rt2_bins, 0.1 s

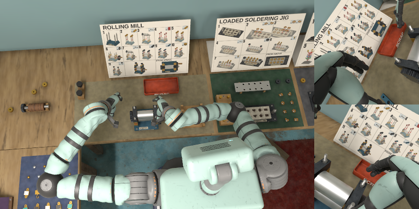R 399 150 151, 0 34 -94, 100 0 0, 81, tips 12 -10 103, 18 88 104, 4 88 105. L 412 323 200, -1 -1 -100, -90 45 0, 70, tips 13 1 105, 18 -80 106, 3 -84 106. Base. Camera 15 183 1364, 32 -3 -95, -8 -100 1

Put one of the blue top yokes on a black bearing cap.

0 128 125 133 127 128 129 0 128 128 128 128 128 128 128 128 128 130 130 122 128 127 114 93 128 126 128 128 130 128 128 131 128 128 128 128
